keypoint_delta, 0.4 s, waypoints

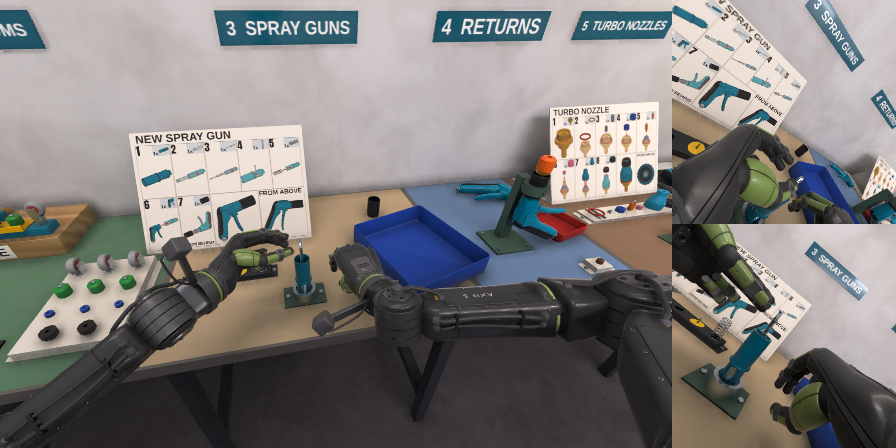R 10 445 439, -17 83 53, -27 -56 78, 18, tips 15 30 124, 23 63 125, 7 63 125, -10 40 66, -22 39 60. L -99 356 427, 90 16 40, 41 -1 -91, 18, tips 15 -30 125, 24 -63 126, 6 -63 125, -10 -40 66, -21 -39 60. Base. Head -11 35. Camera 1284, 0 58 81, 100 0 0

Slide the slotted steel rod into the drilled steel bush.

R500500500t500500499i500500500m500501500r500500500l500500500 L503528501501465505505463497t500500500i500500499m500500500r500500500l501500499 B500500500
